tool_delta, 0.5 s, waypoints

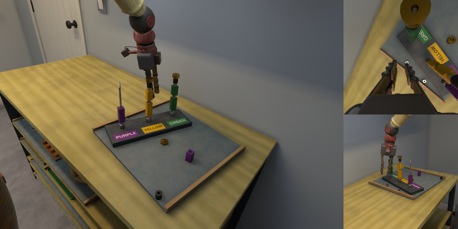R -48 382 750, 13 98 15, -12 17 -98, 23. Base. Camera 496, 4 54 84, 100 -8 0

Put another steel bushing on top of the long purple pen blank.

R497498509503484415500 B500500500
